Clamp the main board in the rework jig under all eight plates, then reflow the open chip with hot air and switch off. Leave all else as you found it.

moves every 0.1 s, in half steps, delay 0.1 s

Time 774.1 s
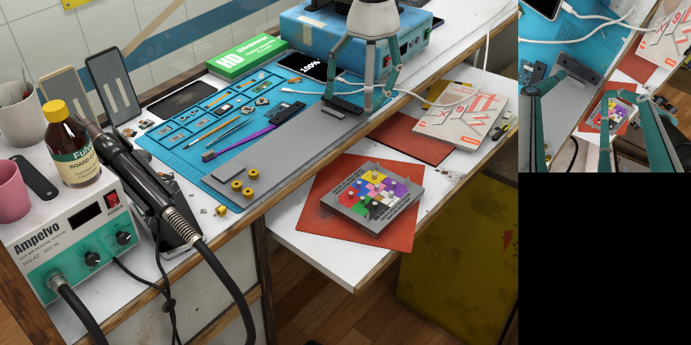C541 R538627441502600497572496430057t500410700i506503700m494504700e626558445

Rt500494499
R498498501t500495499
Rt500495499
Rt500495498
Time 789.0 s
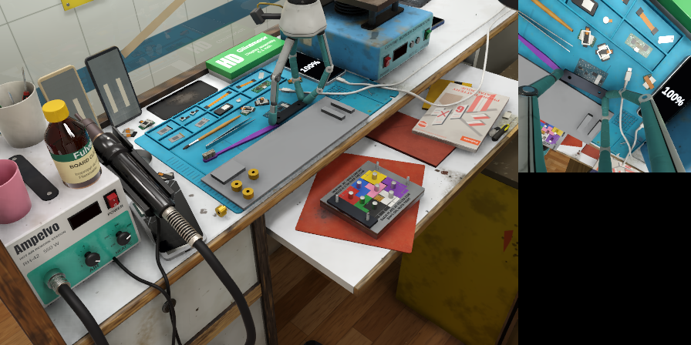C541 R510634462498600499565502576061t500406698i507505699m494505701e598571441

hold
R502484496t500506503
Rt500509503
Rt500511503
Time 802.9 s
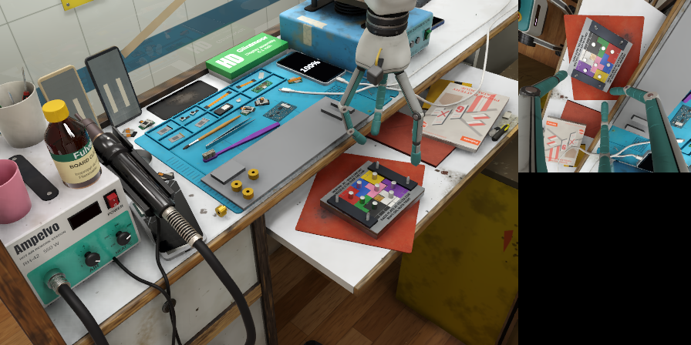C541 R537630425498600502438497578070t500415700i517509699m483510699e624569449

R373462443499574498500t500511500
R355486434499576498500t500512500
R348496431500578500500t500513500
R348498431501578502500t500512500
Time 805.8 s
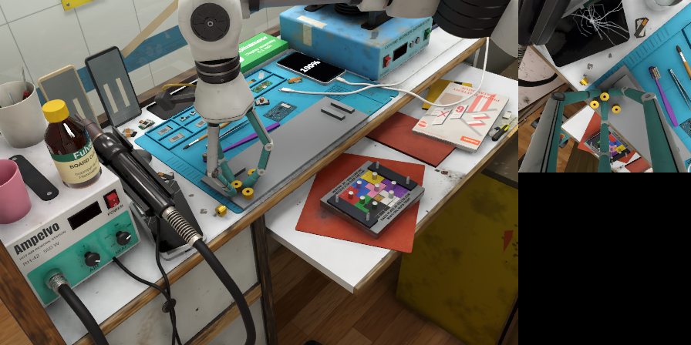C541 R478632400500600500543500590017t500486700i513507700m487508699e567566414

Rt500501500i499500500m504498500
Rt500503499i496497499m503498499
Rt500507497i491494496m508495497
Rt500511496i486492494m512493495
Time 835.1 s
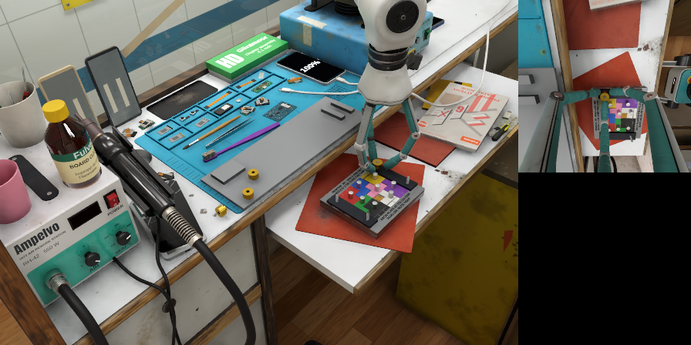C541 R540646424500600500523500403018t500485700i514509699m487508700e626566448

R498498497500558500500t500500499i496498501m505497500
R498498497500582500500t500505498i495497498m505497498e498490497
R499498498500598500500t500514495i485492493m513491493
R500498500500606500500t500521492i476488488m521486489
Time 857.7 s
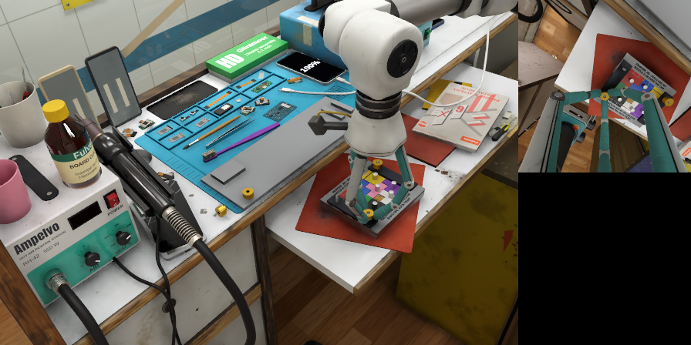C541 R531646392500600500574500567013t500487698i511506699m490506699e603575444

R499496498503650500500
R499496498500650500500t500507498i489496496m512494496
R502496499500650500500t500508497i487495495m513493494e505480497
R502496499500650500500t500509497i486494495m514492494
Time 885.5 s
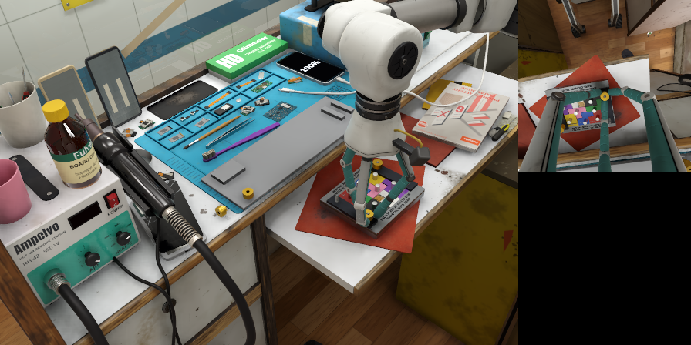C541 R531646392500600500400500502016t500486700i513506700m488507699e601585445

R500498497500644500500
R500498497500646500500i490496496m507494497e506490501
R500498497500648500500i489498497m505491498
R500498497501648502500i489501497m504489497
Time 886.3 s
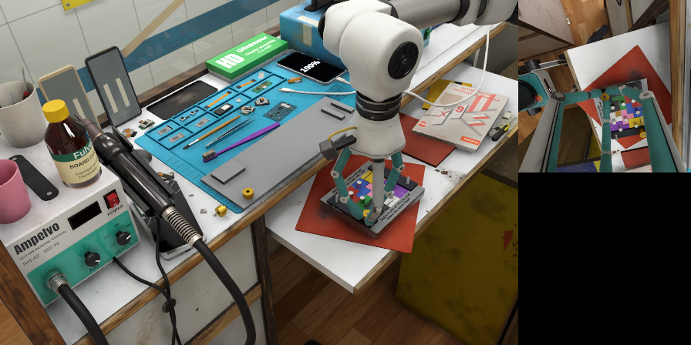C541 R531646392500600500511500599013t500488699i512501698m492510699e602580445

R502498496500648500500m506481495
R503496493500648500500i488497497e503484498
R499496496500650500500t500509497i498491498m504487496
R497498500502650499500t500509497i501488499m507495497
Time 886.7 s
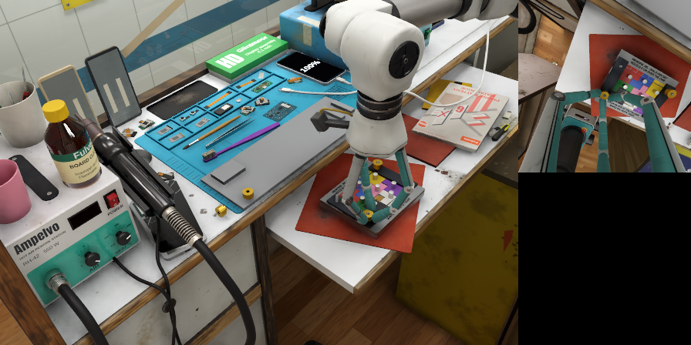C541 R531646392500600500582500558012t500487699i504512698m489498698e602577444

R498498501502650499500t500507497i498486497m505506500
R498498501503648500500i496487497m506507500e503482498
R498500501503648500500t500508497i493488496m508504498
R500500500501648502500t500510497i489487495m511499497
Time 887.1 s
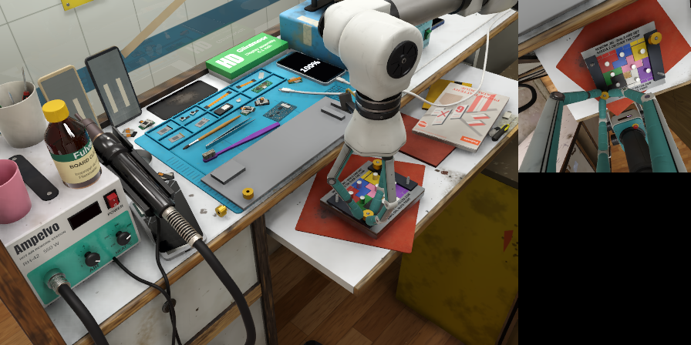C541 R531646392500600500597500476013t500487698i511508699m489503698e602574444

R500500500500648500500t500511497i488488494m513495495e506482498
R500500500500648500500t500510497m512493495
R500500500500648500500i486492494m512492495
R502498499502648499500i484495495m509490496
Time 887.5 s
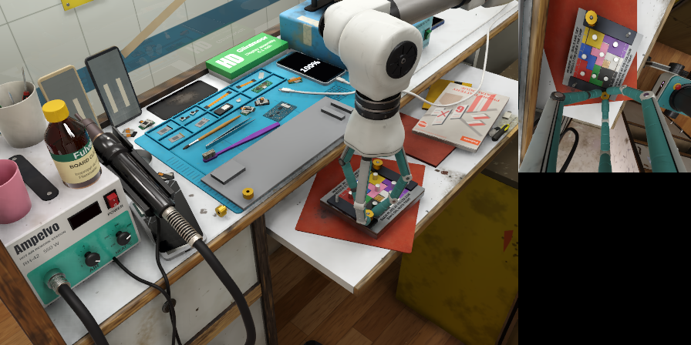C541 R531646392500600500546500411013t500487698i513502699m491508698e603570443

R500498497500640500500i485499496m509487496e504480495
R500498497500602500500t500508497i488503497m505486496
Rt500506498i490508498m502486497
R498498497500522500500t500508497i489509498m502483496
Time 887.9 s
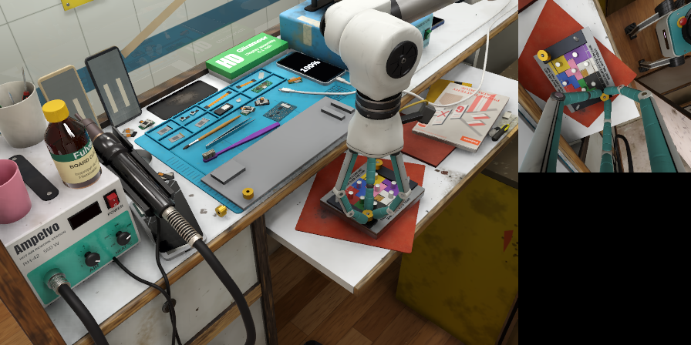C541 R531646392500600500477500403012t500488698i511498698m493511698e604567442

R496498498t500509497i488510498m504481495
Rt500510497i486510498m505480495
hold
Rt500505499i494503499m504492498
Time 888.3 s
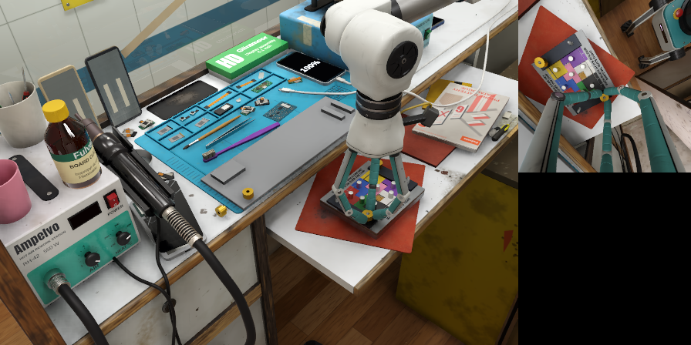C541 R531646392501600500471500404011t500489698i510499698m493512698e604566442

Rt500499500i500499500m501500500
Ri501495499m499501500
Rt500499499i501497498m497500500
Rt500499500i500499499m496500500
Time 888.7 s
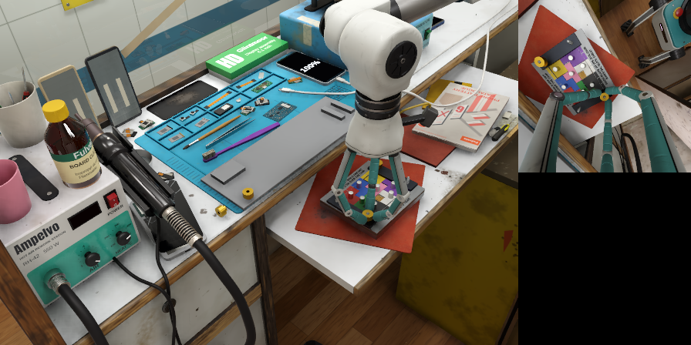C541 R531646392501600500471500404015t500486698i513500699m493513698e604566442

Rt500498500i500500499m497501500
R500498497m499501500
hold
R500496497500488500500t500501500
R500496497500468500500i499499499
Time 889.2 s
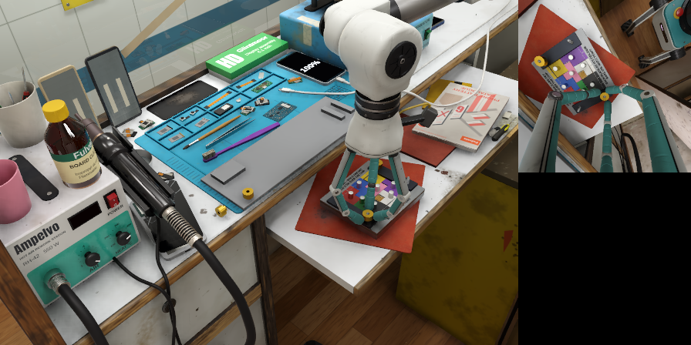C541 R531646392500600500472500404019t500484698i514500698m490514698e604566442

R500494497500440500500
R500494497500416500500
R499494498500400500500
R499498498500392500500i499500500e499520506
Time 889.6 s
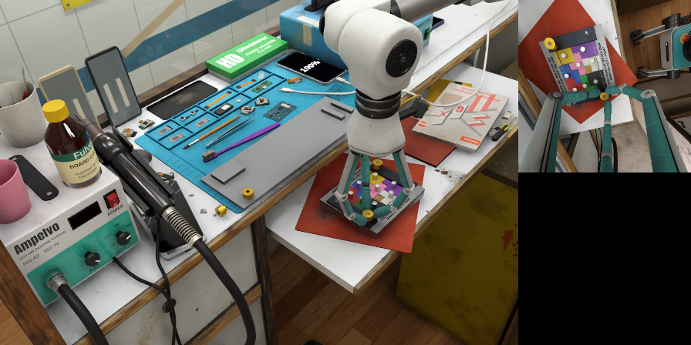C541 R531645392500600500506500400018t500485698i514500697m490514698e604568442

R500502497500388500500
R500504497500386500500
R500502497501406502500
R500502497501440502500
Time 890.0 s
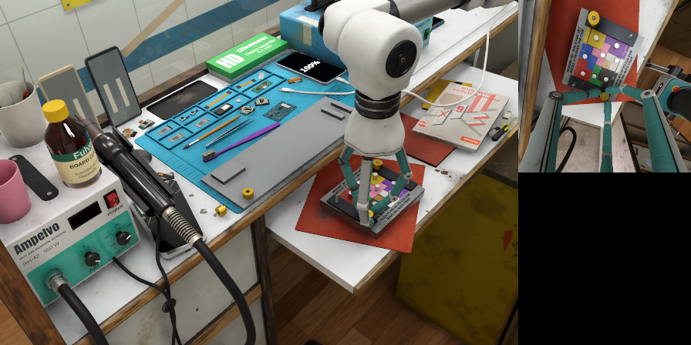C541 R531646392501600500564499424018t500485698i514500698m490514698e603571443

R500500497
hold
hold
hold
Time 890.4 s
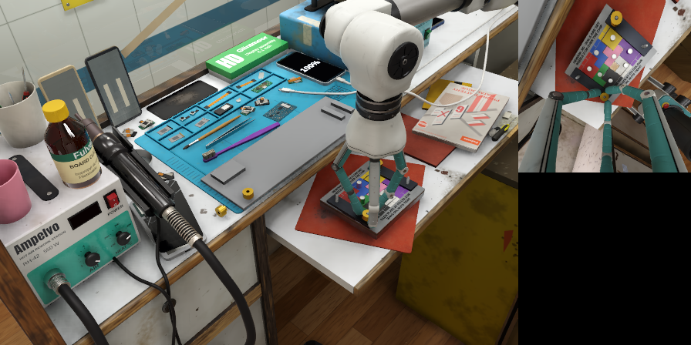C541 R531646392500600500577500437018t500485698i514500698m490514698e603572444

R499498496500504500500t500500501i498507502m497494501
R498498497500508500500t500502501i496506502m499493501
R497498495500518500500t500503501i500506501
R498498497500532500500t500504500m503497500
R499498496500558500500t500499500m504497500e500490497
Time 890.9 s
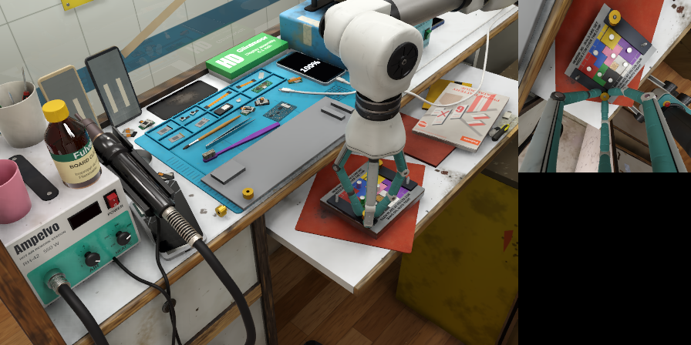C541 R531646392500600500575500433016t500486700i513507700m488508699e603572443

R500498497500582500500t500499500
R499498498500598500500t500506498i494497498m504498498
R500500500500606500500t500513496i488493496m509494496
R500498500500608500500
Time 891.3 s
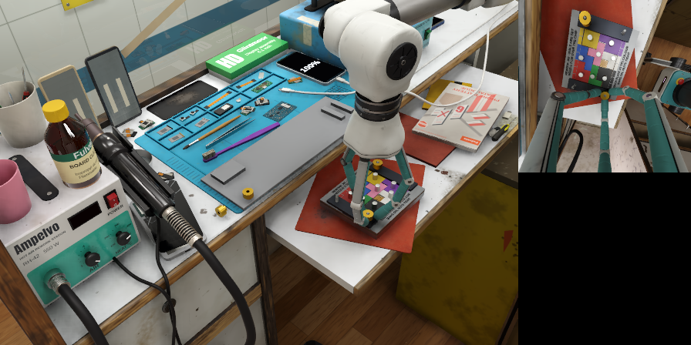C541 R530646392500600500543500410015t500486700i514508699m491506699e603570443

R500498500500604500500t500513496i486492495m510490495e502484496
R500498497500574500500t500514495i483492494m511487494
R500498497500538500500t500515494i481494493m512484493
R502498496500492500500t500516494i478495492m512483492
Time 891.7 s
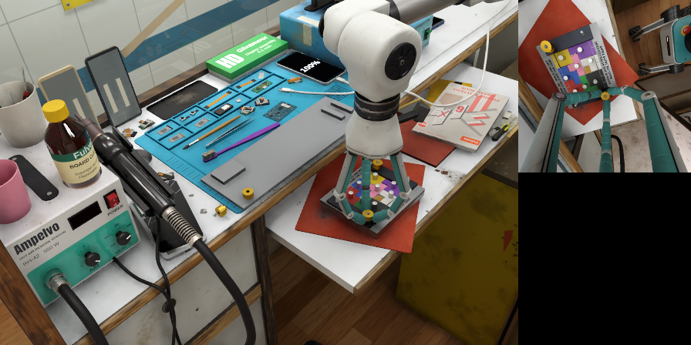C541 R530646392500600500487500401013t500488699i514504699m493509699e603567442

R504498495500462500500t500517494i475494491m516487492
R504498495502460499500t500519493i472492489m519486490
Rt500520492i472490488m521487489
Rm522488489
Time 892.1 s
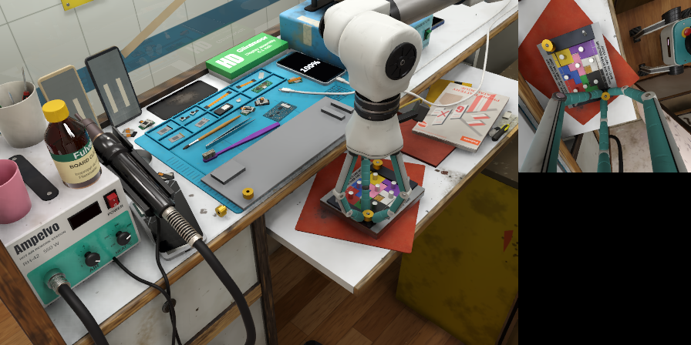C541 R530646392500600500496500400011t500490699i513506699m490503698e603568442

Rm523489490
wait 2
Rt500510497i486494495m512495495
Rt500499500i500500501m500499500
Ri501500500m499500500
Rt500499500i501501500m499501500
Rt500499499i501501499m499501499
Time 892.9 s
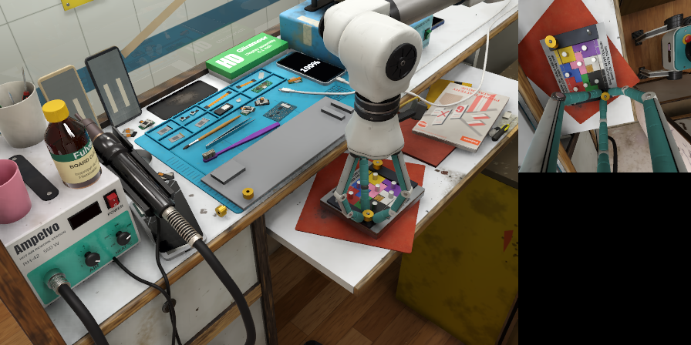C541 R530646392500600501500501400014t500488699i514507699m489503699e603568442

Rt500498500i502502500m499501500
Rt500497500m497502500
Rt500498500i501500500m498502500
Rt500498500i500501500m498503500
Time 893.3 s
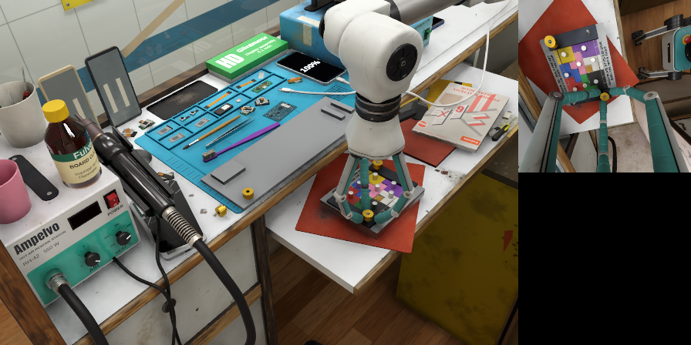C541 R531646392500600501501501400020t500484699i516508699m486505699e603568442

Rt500498500i500501500m498503500
R496482498500498500500m498503501
R493458497500496500500t500498501m499502501
R489436498500480500500
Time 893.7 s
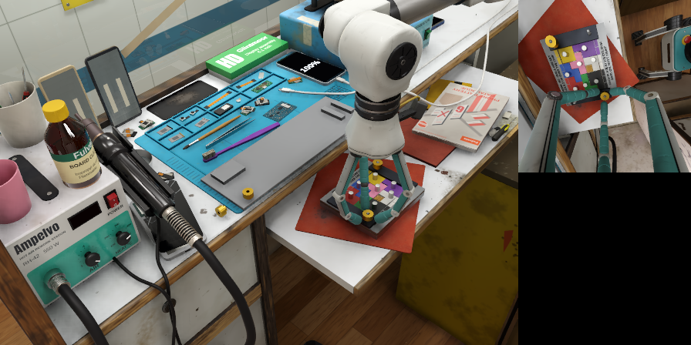C541 R530645392500600500501500400024t500482699i516509699m483509699e603568442

R484430499500458500500i501500500
R476430497500432500500
R464430498500412500500
R450436499500398500500e463492479
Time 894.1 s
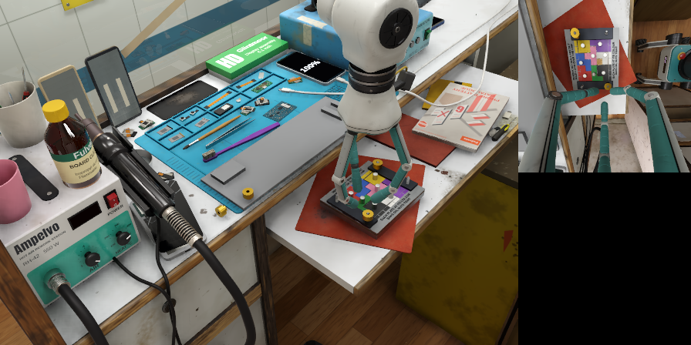C541 R527634392500600500527500404026t500481700i517509699m483509700e602564441

R435450502500392500500
R422466501500388500500
R414484503500386500500
R411492502500386500500
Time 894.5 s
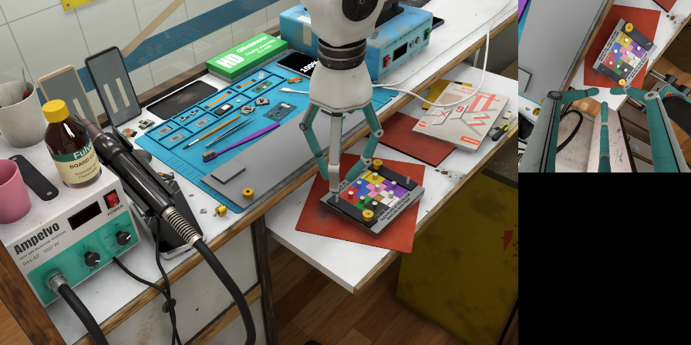C541 R516626393500600500578500437026t500481700i517509699m483509700e595563437

R408496502501386502500
R411498502501386502500
R408498502501386502500
R411500502501388502500
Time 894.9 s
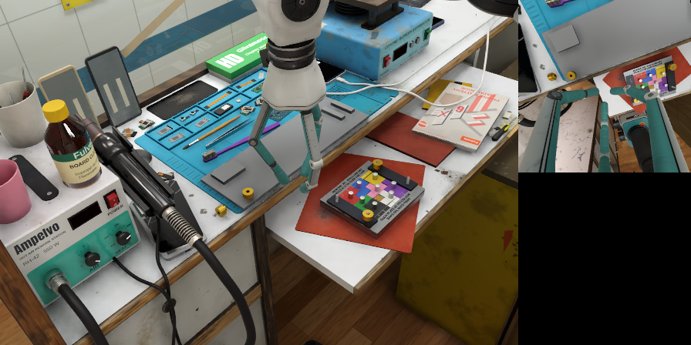C541 R501626394501600500600499497026t500481700i517509699m483509700e583567430

R414500503501392502500
R425506502501404502500
R440514501501418502500
R458516500501442502500
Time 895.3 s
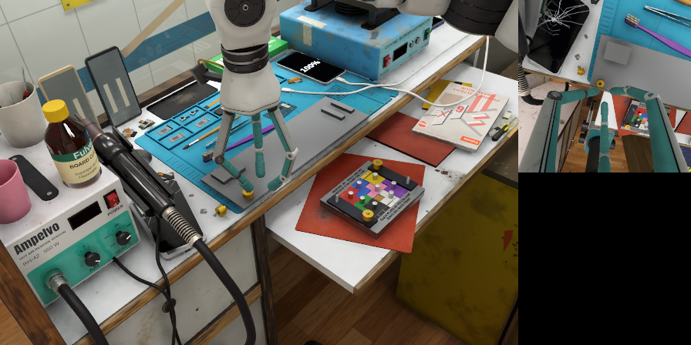C541 R487627395501600500584499554026t500481700i517509699m483509700e572569421

R477510499501466502500
hold
hold
hold
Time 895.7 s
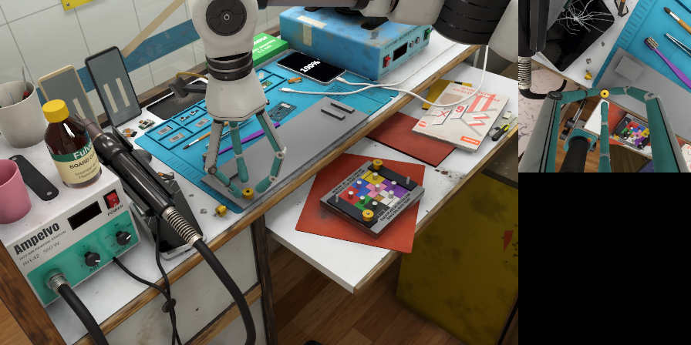C541 R483629395501600500572499570026t500481700i517509699m483509700e568571418

R500500497
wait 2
R500508497
R500518497
R500520497
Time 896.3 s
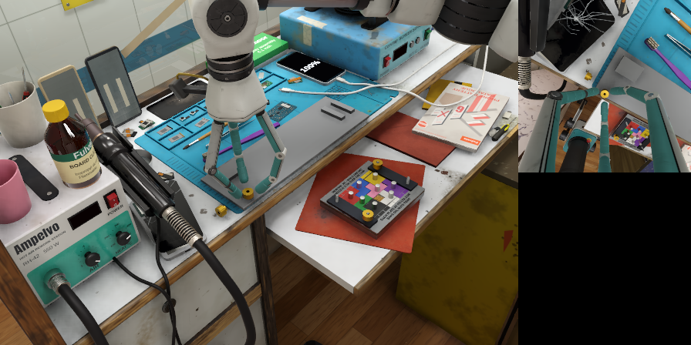C541 R483629395500600500572500570026t500481700i517509699m483509700e568571418

R500516497
hold
hold
hold
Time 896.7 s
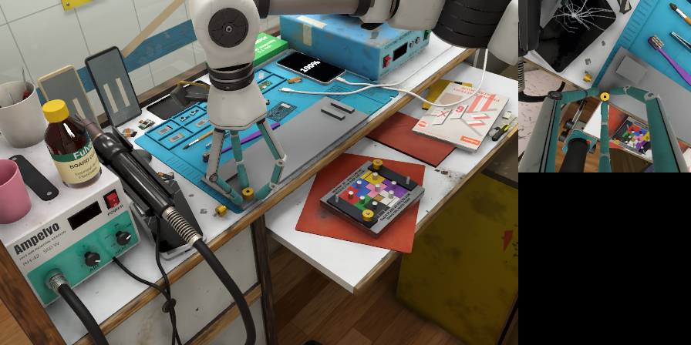C541 R483632395500600500572500570026t500481700i517509699m483509700e568573419

hold
Rt500506500i496498501m504498500
hold
Rt500506500i496498500m505498500
Rt500506500i495497500m504498500
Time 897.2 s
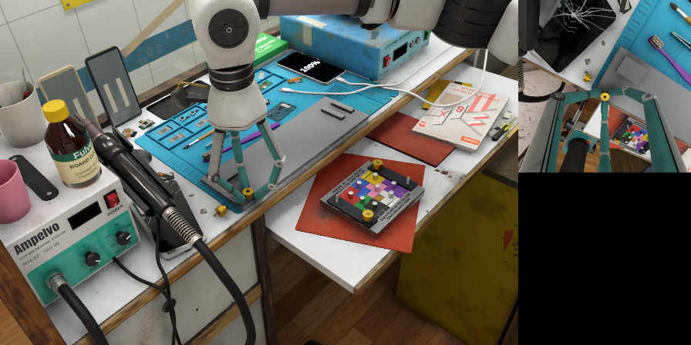C541 R483632395500600500572500570017t500486700i513507700m487508699e568573419

Rt500506500i495497500m504497500
Rt500503498i495497498m504497498
Rt500507496i490494495m510494495
Rt500510496i487492494m514492494
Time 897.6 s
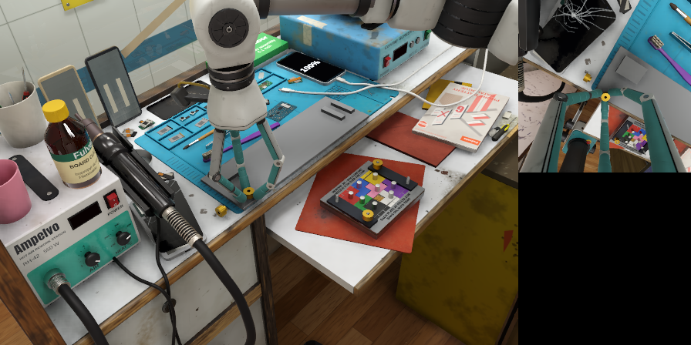C541 R483632395500600500572500570014t500488700i512507700m488507700e568573419

Rm513493495
Rt500509497
R507486500
R520464503500496500500
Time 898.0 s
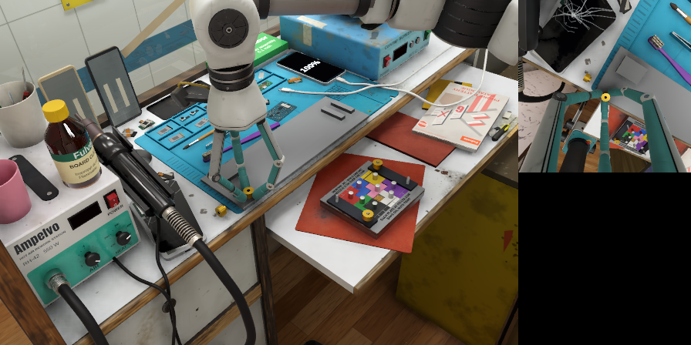C541 R483632395500600500572500570012t500489699i512507700m489506699e568573419

R539452507500482500500
R560460512500460500500
R582476518500436500500e563494558
R599490525500418500500e580502571
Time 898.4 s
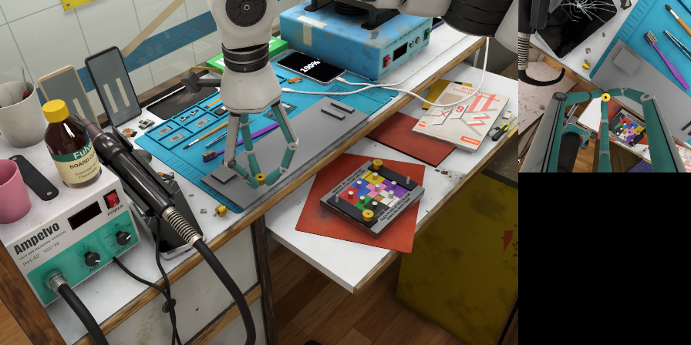C541 R490626396500600500562500579012t500489699i512507700m489506699e572570422

R613494528499406498500
R620496527499398498500
R623498528499396498500m513494495
R626498528500394497500
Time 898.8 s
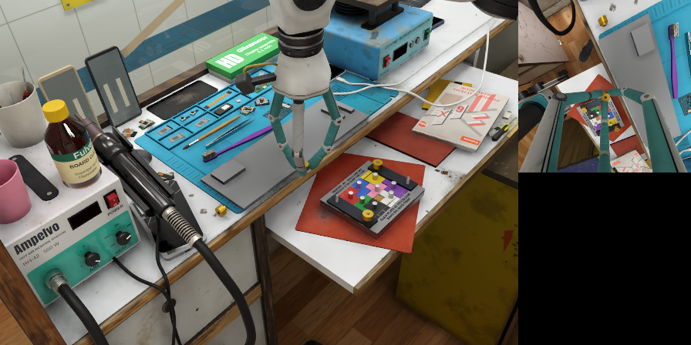C541 R508626401499600500512500599012t500489699i512507700m489506699e587570434

R627498530500394497500e607506554
R624498530500394497500e615498548
R624502530500394497500e616504543
R623508528499394498500e613520538
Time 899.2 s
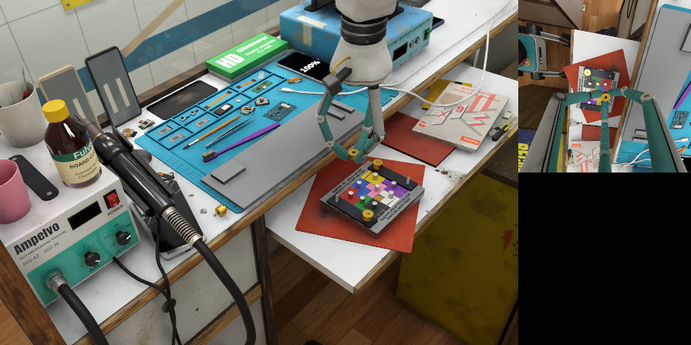C541 R529626407499600501453499588012t500489699i512507700m489507699e605571444

R612526526499396498500
R591552521500400497500
R565570515500410497500
R543576509500424497500i486494494
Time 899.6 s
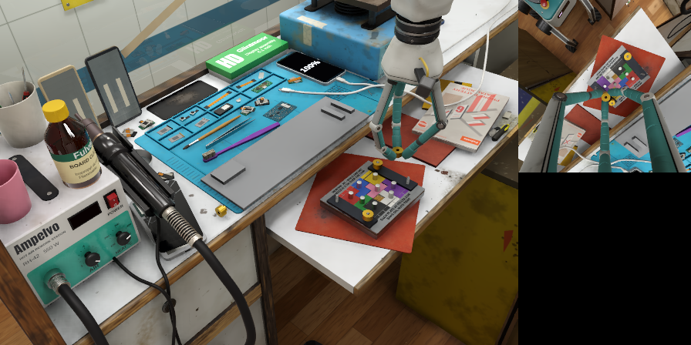C541 R547631411499600500412499547012t500489699i512507700m489507699e623576450

R525560504500446497500
R512536499
R503514498500488500500
hold
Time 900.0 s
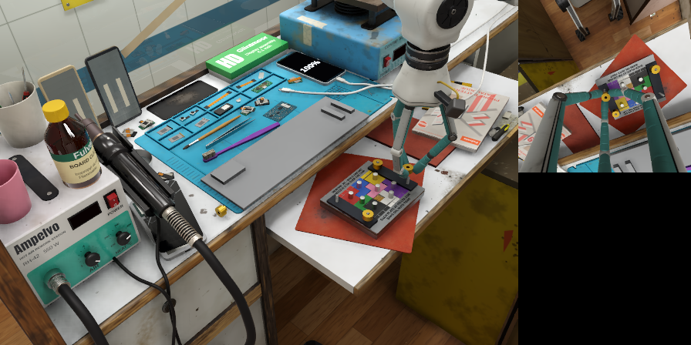C541 R552641412500600500402500519012t500490699i511508699m489507699e629583452

Rt500508498i487492495m513495496
hold
R500498497500496500500
R503500498500474500500
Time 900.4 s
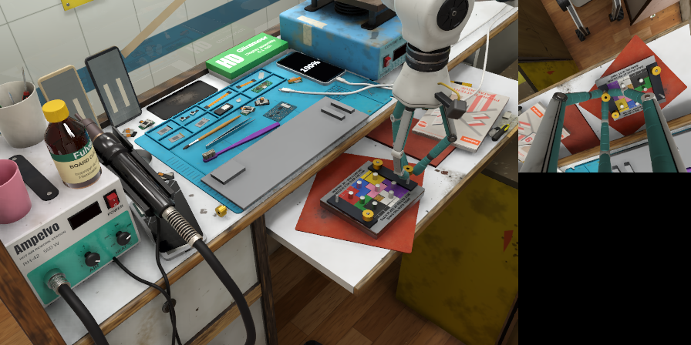C541 R552641412500600500402500519012t500490699i512507699m489507699e629584452

R505504497502452499500e510506503
R505508497502444499500m513493495
R503510498500452500500
R502510499500470500500
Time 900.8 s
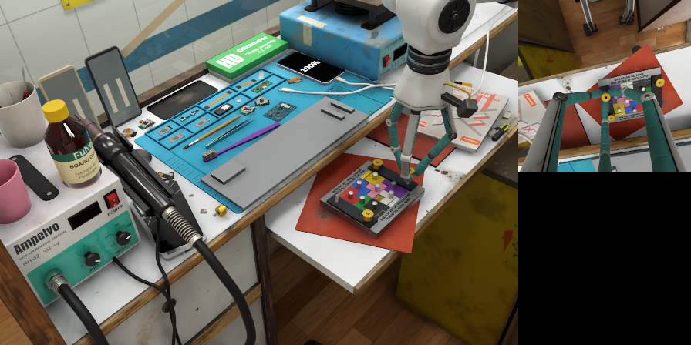C541 R552642412500600500400500494012t500490699i512507699m489508699e630584452

R502512499
R500512497
R500510497500506500500
R499506496500536500500
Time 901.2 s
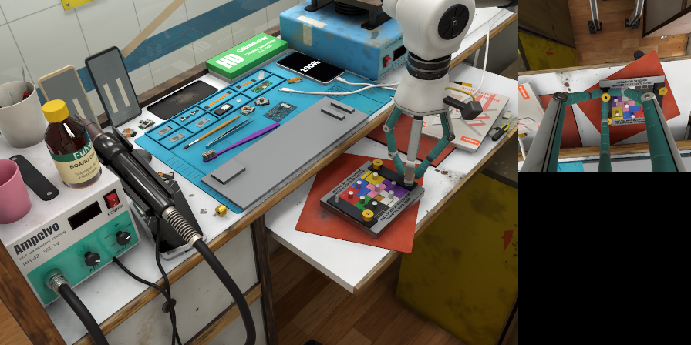C541 R552645412500600500401500485012t500489699i512507699m489507699e630586452

R499502496500570500500
R498500494500606500500e502494499
R498498494500628500500
R498496494500640500500t500508497i486495495m512493495
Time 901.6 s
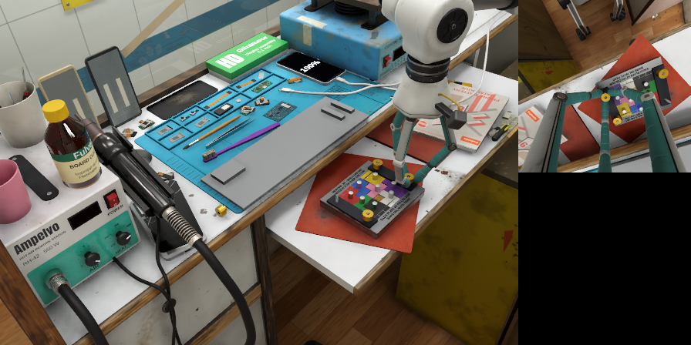C541 R552646412500600500404500526012t500489699i512506699m489508699e630586452

R497496495500644500500e502492499
R497496495500646500500i485497495m511490495
R496496498502648499500
R496496498502648499500e503490500
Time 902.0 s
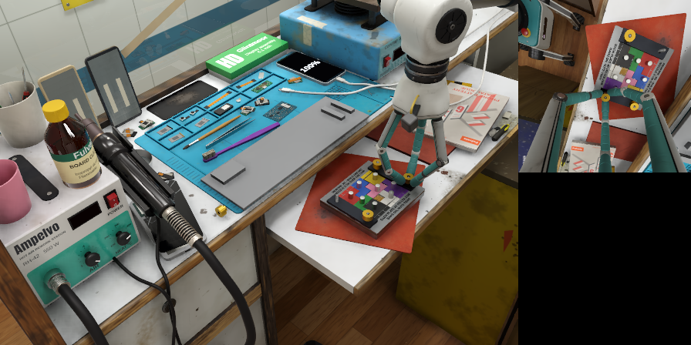C541 R552646412500600500454500589012t500490699i511506699m489508699e630584452

R497496500503648500500
R497496500501646502500
R499496498501646502500e507490500
R498496501501646502500i486497496
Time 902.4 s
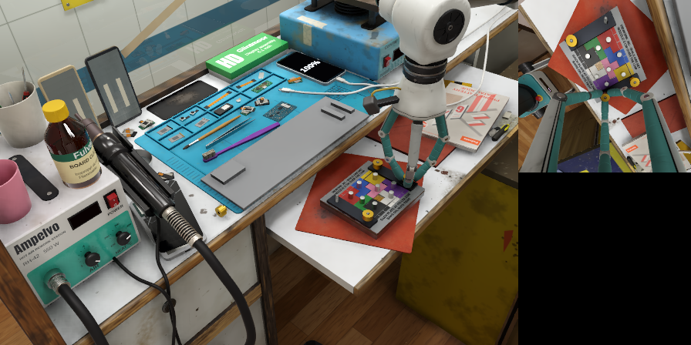C541 R551646412500600500536500593012t500489699i511506699m488508699e629582452

R498496501500648500500
R500496500500648500500e506490498
R500496500500648500500
R500496500502646499500
